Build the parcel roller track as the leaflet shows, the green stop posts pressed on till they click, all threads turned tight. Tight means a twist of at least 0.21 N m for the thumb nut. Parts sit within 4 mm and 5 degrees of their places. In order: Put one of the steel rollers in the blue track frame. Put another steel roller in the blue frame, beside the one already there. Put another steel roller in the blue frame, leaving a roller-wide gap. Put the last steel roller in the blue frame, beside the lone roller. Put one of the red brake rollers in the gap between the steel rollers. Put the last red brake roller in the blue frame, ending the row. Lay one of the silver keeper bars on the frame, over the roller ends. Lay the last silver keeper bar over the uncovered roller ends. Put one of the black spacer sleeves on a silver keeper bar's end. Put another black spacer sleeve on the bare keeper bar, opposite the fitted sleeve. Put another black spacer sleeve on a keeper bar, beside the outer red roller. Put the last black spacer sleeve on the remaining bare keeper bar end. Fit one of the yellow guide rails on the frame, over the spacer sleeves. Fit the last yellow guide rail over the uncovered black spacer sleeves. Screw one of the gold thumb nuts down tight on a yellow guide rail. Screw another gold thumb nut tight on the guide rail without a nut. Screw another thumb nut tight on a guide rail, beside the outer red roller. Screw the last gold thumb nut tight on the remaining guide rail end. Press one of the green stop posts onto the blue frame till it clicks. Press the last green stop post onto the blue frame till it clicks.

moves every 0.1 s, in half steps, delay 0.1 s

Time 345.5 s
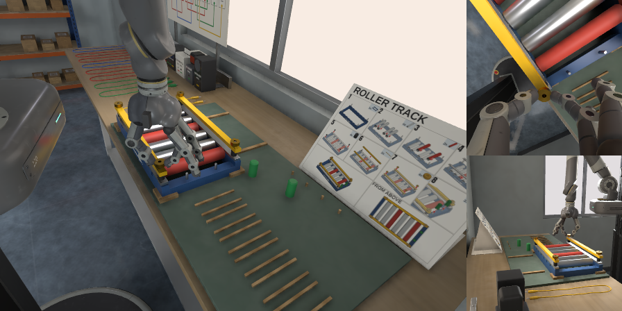C536 R467606384500600500599500486020t500477675i530594677m500520678r470594677e464448342

R500498500502600499500
R500498500500600500500
R500500500500600500500
R500500500500578500500
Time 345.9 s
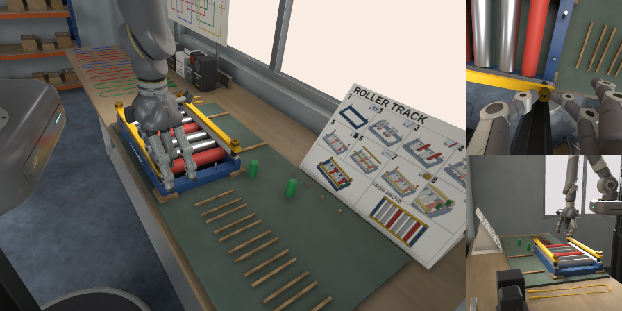C536 R467606384500600500560500420020t500477675i530594677m500520678r470594677e459446347

R500498500500536500500
hold
hold
Rt500510497m500484495
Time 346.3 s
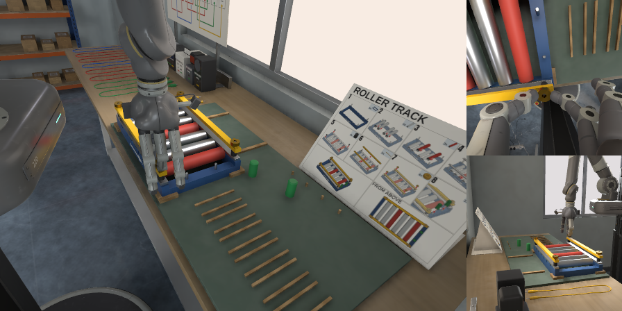C536 R467606384500600500538500407020t500477675i530594677m500521678r470594677e456445349

R500500500500498500500t500503499m500494498
R500500500500496500500t500499500m500501500
R500500500500494500500t500498500m500502500
R502500499500478500500t500497500m500503500
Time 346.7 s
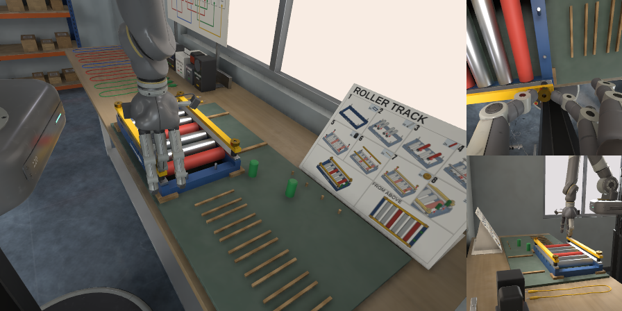C536 R467606384500600500540500408023t500476676i530594677m500522678r470594677e457445349

R502500499500458500500t500496500m500503500
R500502500500430500500e523506483
R499502498500406500500
R502502499500398500500i500510495m500502500r500510495
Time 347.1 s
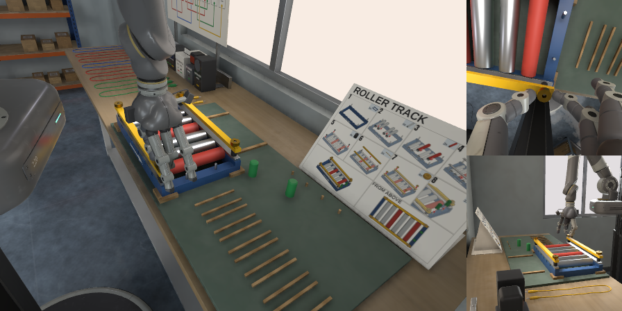C536 R467606384500600500574500433030t500472676i530594677m500525678r470594677e459446347

R500500500500396500500i500517491r500519490
R498500501500394500500i500517490r500523486e528510471
R499500498500396500500i500516489
R502500499500396500500t500499500i500514489r500510492
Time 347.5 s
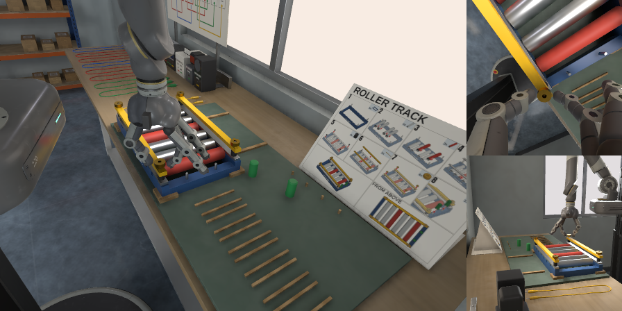C536 R467606384500600500600500508032t500471676i530611668m500527678r470615665e465448342

R500500500498396501500i500511491r500507494
R500500500498398501500r500505495
R500500500500400500500r500503497e525514476
R500500500500400500500i500502499r500502498
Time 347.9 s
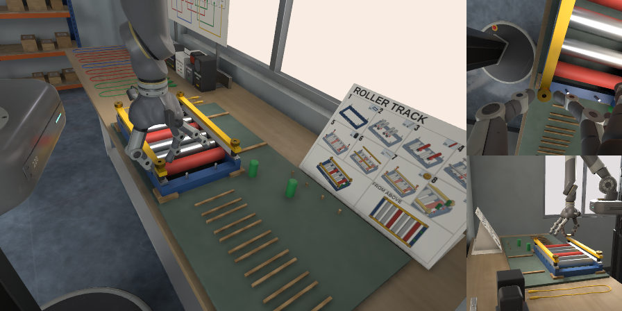C536 R468606384500600500571500570033t500471676i530623658m500527678r470622659e469450337

R500500500500400500500
R500500500500400500500
R500500500500400500500e523516478
R500500500500402500500e528520474
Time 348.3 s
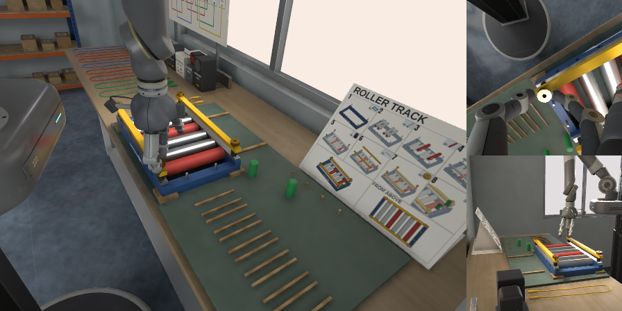C536 R467606384500600500492500600033t500471676i530625657m500527678r470624657e474453333

R502500499500404500500
R500500500500406500500
R498500501499406498500
R500500500499404498500e512512490
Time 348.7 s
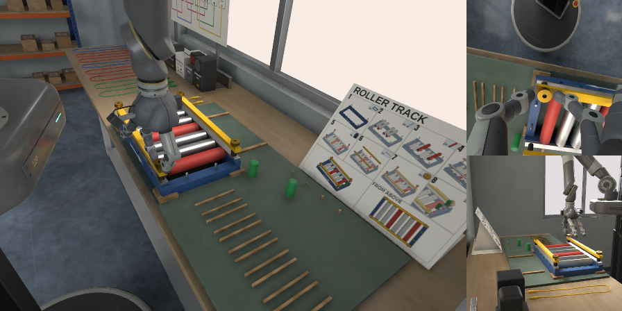C536 R467606384500600500426500567033t500471676i530625657m500527678r470624657e478456328

R500500500500404500500
R502500499500406500500
R500500500500406500500
R498500501500406500500e511510491
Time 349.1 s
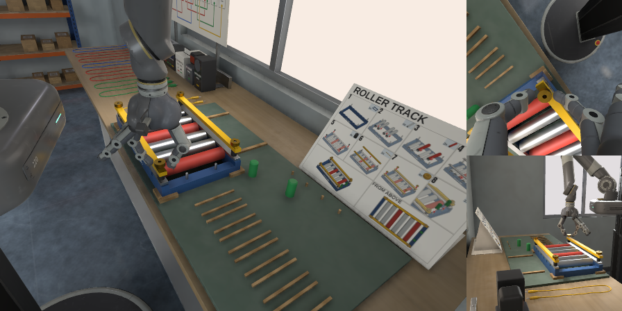C536 R468606384500600500400500500033t500471676i530625657m500527678r470624657e480458326

R500500500500406500500
R502500499500406500500
R500500500500404500500
R498500501500404500500e508508494
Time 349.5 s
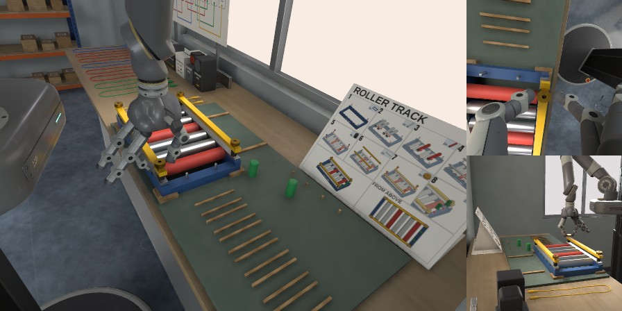C536 R468607384500600500426500433033t500471676i530625657m500527678r470624657e482460324

R500500500500406500500
R502500499500406500500e509510489
R500498500500420500500e512514487
R500498500500458500500
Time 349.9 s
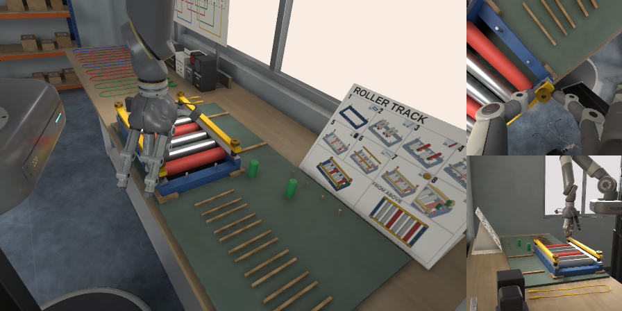C536 R468606384500600500489500401033t500471676i530625657m500527678r470624657e484462322

R500500500
hold
hold
Rt500505500m500494500
R500500500500502500500
